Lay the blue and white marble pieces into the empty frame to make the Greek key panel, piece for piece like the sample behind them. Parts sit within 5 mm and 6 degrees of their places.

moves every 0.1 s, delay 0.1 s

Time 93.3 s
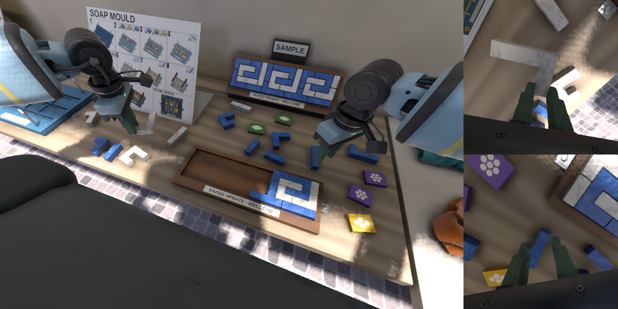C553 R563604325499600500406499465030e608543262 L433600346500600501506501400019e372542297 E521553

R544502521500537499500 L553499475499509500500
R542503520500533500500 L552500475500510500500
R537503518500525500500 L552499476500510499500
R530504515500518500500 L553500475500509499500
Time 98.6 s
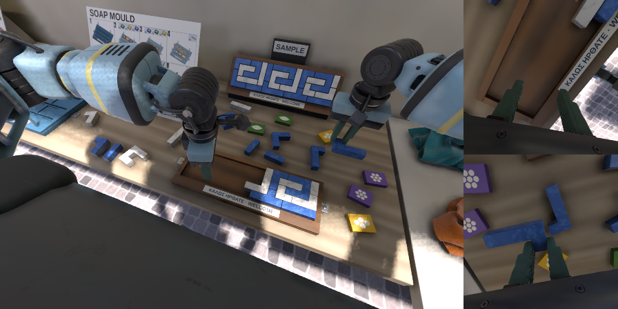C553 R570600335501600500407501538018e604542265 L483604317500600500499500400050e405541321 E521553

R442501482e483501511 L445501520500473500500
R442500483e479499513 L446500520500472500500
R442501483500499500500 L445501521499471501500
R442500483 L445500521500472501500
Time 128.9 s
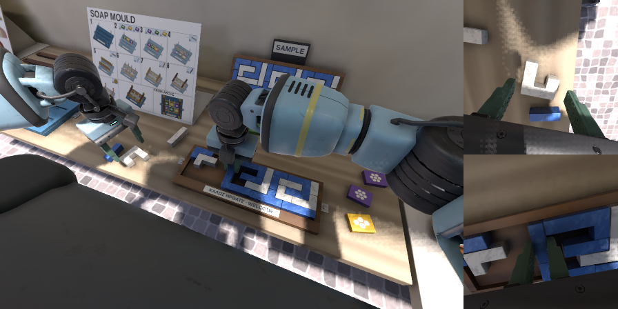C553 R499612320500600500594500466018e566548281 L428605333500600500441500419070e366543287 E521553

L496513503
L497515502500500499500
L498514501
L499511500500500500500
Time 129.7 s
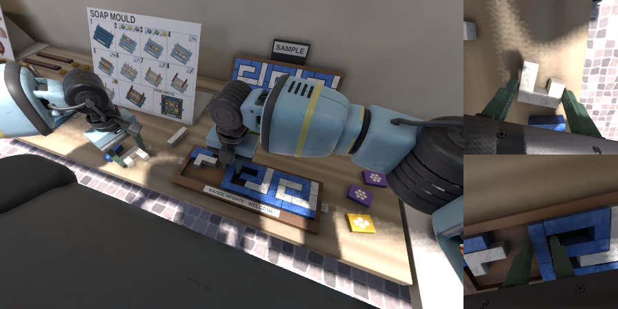C553 R499613320500600500594500466028e566548281 L427613334500600500441500419059e366545287 E521553

hold
R500498500 L500499500
R500492500 L500492500
R502486499e504488500 L501483500
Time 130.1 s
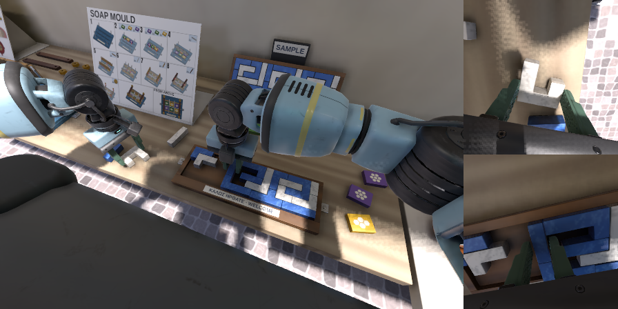C553 R499612320500600500594500466025e566548280 L427613334500600500442500419059e366545287 E521553

R513483494 L504476499
R527484488 L509473498500499500500
R541488482 L523477495500498500500e507493513
R550493478500500500500 L537484491500497500500e515491523
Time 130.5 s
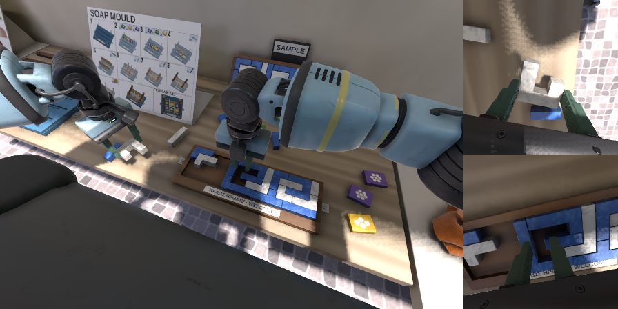C553 R507605317500600500594500466025e573544279 L430603333501600500442500418059e366543288 E521553

R555496476 L548489489500496500500
R556498475 L554494487500496500500
R556498475e553495469 L557497486500495500500
R555499475e549494466 L557499486500494500500
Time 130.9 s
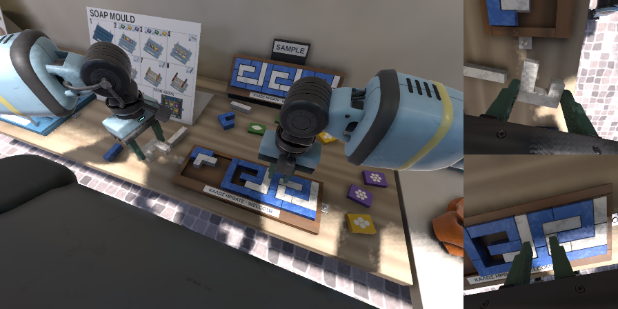C553 R531603306500600500594500466025e596542270 L451599328500600500447500415059e375540300 E521553

R555499475e546496462 L557500487500494499500
R555499475 L557500486500494499500
R550499478 L556499486500494499500
R543500481 L556500486499495500500
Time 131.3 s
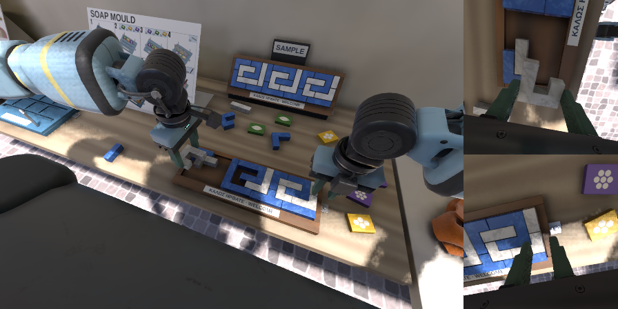C553 R555603296500600500594500466025e616541254 L475599322500600500455500411059e395539316 E521553

R530500487 L556501487499495500500e557498522
R518500492e511497484 L555502487500496499500e556497516
R508500496 L547504489501497499500
L537507491501497499500
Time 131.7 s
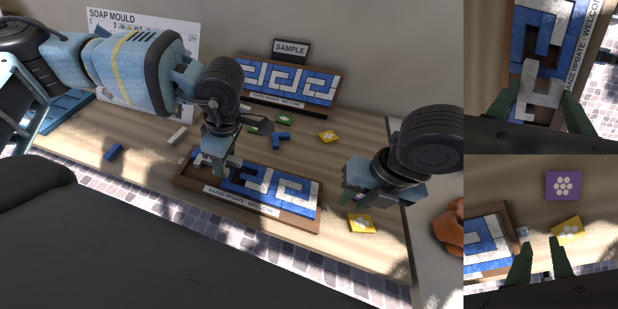C553 R566603290500600500594500466025e625541242 L499600315500600500461500408059e419538325 E521553

L522511495500498500500
L510510498
L502507500
hold
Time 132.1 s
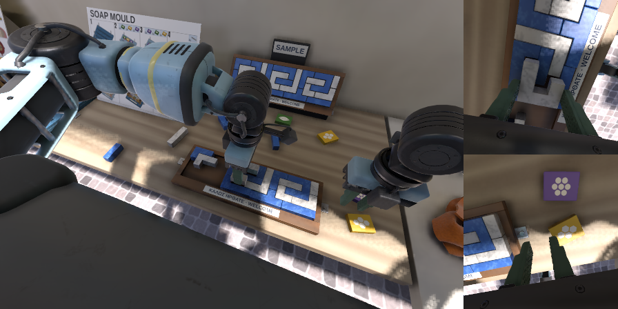C553 R566603290500600500594500466025e626540241 L507604313500600500463500407059e431540327 E521553

hold
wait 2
L499500501
L499501502
L499504501
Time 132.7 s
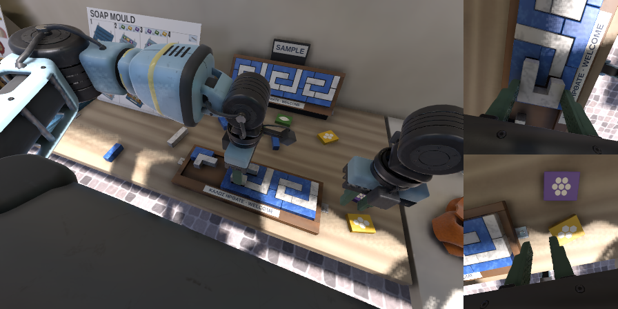C553 R566603290500600500594500466025e626540241 L507605314500600500463500407059e431541327 E521553

L500505500
L500505500
L500505500
L500506500
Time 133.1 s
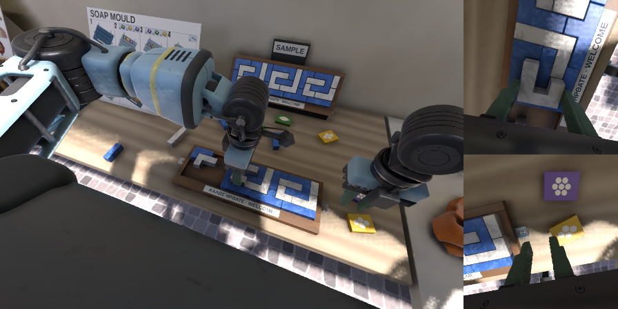C553 R566603290500600500594500466025e626540241 L507607314500600500463500407059e431542327 E521553

L500506500
L500505500
L500504500
hold
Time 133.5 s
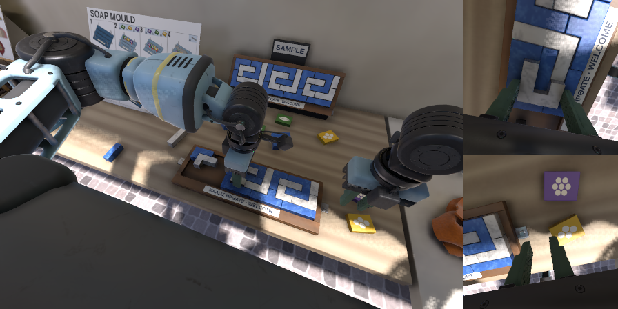C553 R566603290500600500594500466025e626540241 L507609314500600500463500407059e431543327 E521553

hold
hold
L500500500500500500510
L500500500500500500507
hold
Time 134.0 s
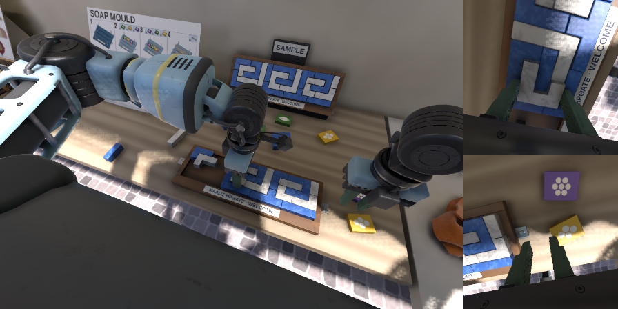C553 R566603290500600500594500466025e626540241 L507610314500600500463500407066e431544327 E521553

hold
L500498500
L500492500
L502487502500503500500
L509487510500509500500
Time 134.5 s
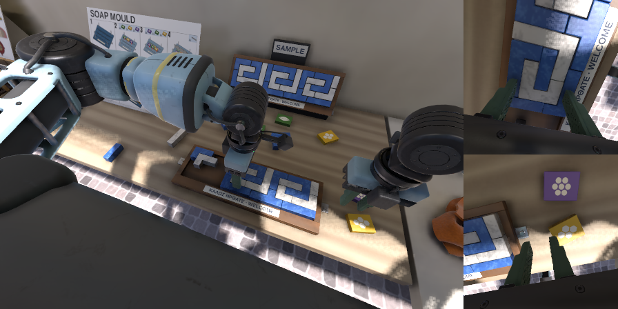C553 R566603290500600500594500466025e626540241 L507608314500600500463500407066e431543327 E521553

L516490519500517500464
L523494527500527500500
L528497531500536500500
L528500532500540500500e528499499
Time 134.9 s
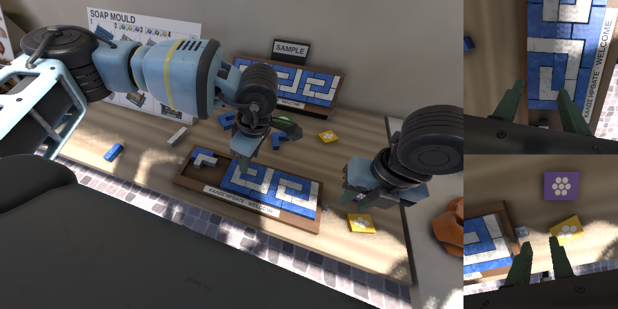C553 R566603290500600500594500466025e626540241 L513604321500600500441500419042e436541327 E521553

L527501531501541500500
L528501532501541500500
L527503531501539500500
L524504528501532500500
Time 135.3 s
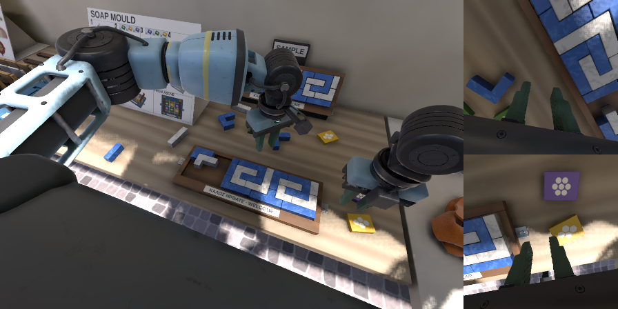C553 R566603291500600500594500466025e626540241 L526604335500600499406500466030e449542327 E521553

L520504523501523500500
L514503516500514500500
L508502510500508500500
L504501505
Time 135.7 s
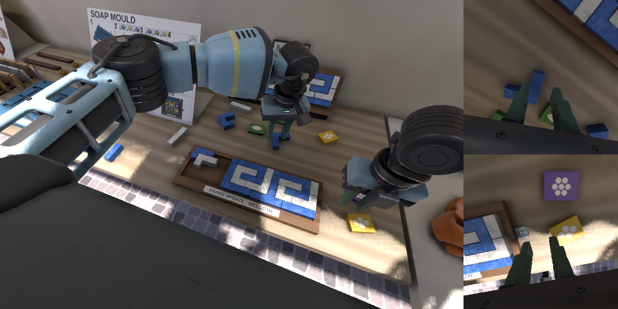C553 R566603290500600500594500466025e626540241 L535606345500600499400500502030e460544324 E521553

hold
hold
hold
hold
L500505502
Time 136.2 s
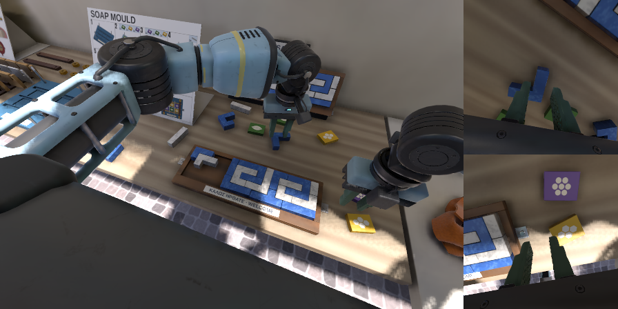C553 R566603291500600500594500466025e626540241 L536606346500600500400500505030e462544324 E521553

L500510504
L500514504501500500500
L500515504
L500515502
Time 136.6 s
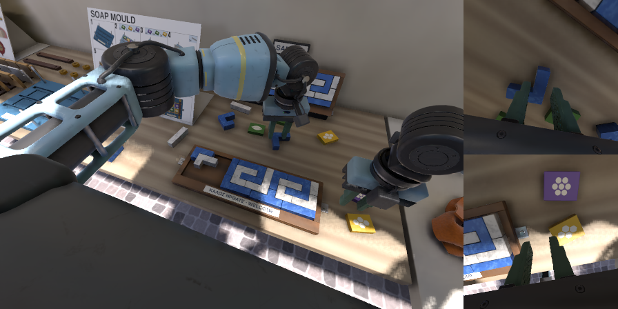C553 R566603290500600500594500466025e626540241 L536610347500600500400500505030e462546323 E521553

L500512501500500499479
hold
L500502500500500500500
L500500500
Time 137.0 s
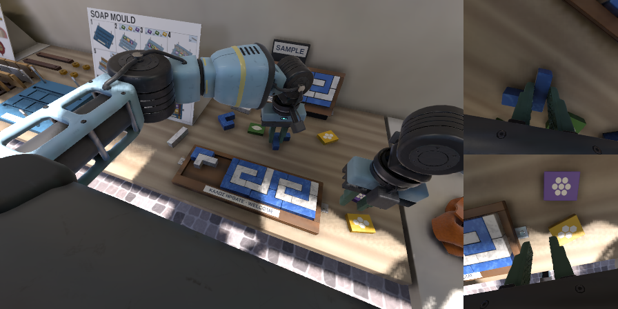C553 R566603290500600500594500466025e626540241 L536615348501600500400501505019e463549323 E521553

L500499500
L500492500
L499483499
L496475498500497500500
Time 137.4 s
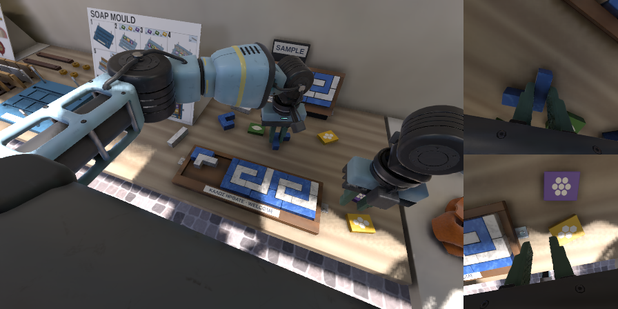C553 R566603290500600500594500466025e626540241 L536614348500600500400500505019e463548323 E521553

L491473495500494500500
L480478489500489500500
L467484483500483500500
L456490478499476499500
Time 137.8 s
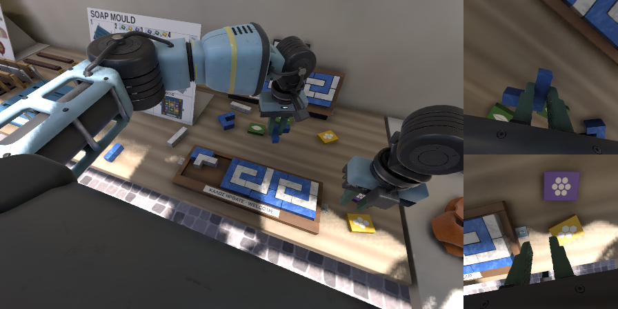C553 R566603291500600500594500466025e626540241 L531603345500600501400500496019e456542325 E521553

L450495474499471499500e445492505
L448499473499468500500
L447500472499466500500
L447500472499466500500
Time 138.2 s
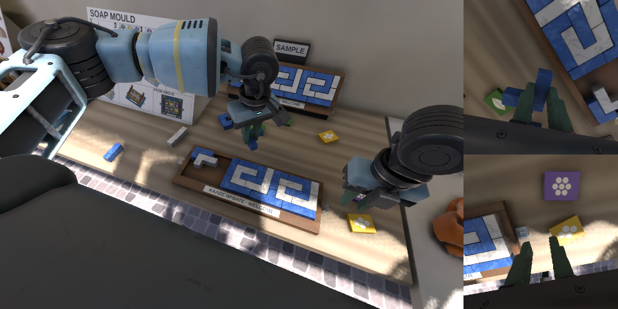C553 R566603290500600500594500466025e626540241 L511600335501600501410501456019e433539327 E521553

L447501473499466500500
L448501473499469500500
L450503474499472500500
L457506478499478501500e460501483
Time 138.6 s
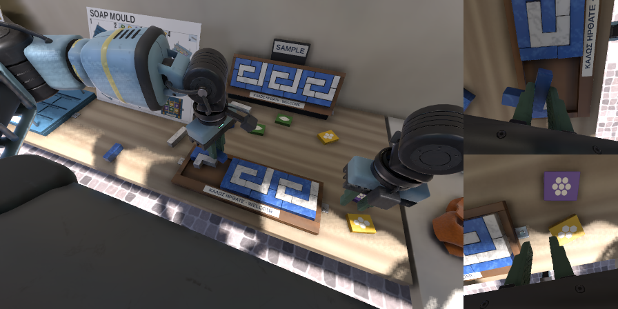C553 R566603290500600500594500466025e626540241 L488600324501600501441501419019e410539323 E521553

L467509482499485501500e469501485
R501500500 L480510489500492500500
L492511496500496500500
L498508499
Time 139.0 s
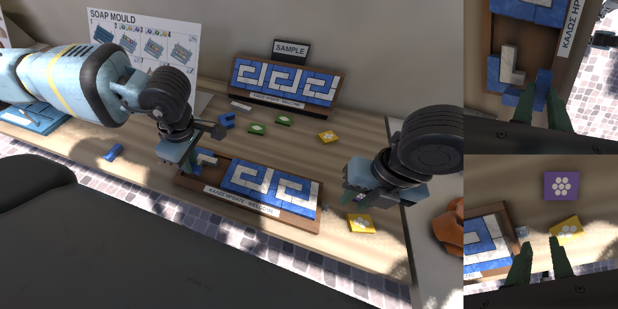C553 R566603290500600500594500466025e626540241 L473604316501600501462501407019e396540317 E521553

hold
hold
hold
L500500500
L500501500
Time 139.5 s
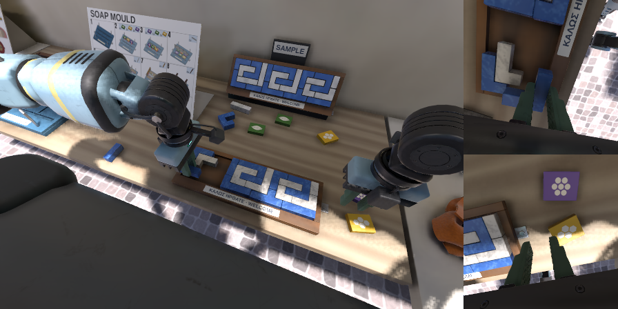C553 R566603290500600500594500466025e626540241 L473606316500600500464500407019e396541316 E521553

L500503500
L500504500
L500504500
L500505501
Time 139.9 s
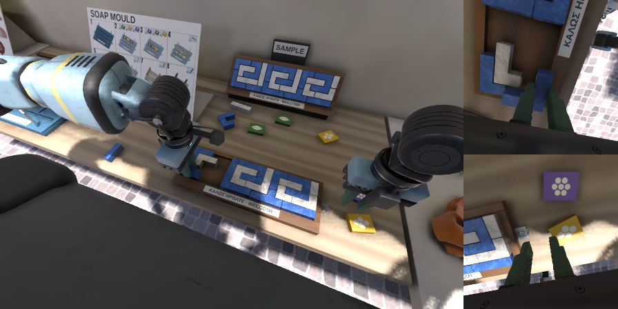C553 R566603290500600500594500466025e626540241 L473607316500600500464501407019e396542316 E521553

L501505501
L501505500
L500506500
L500506500
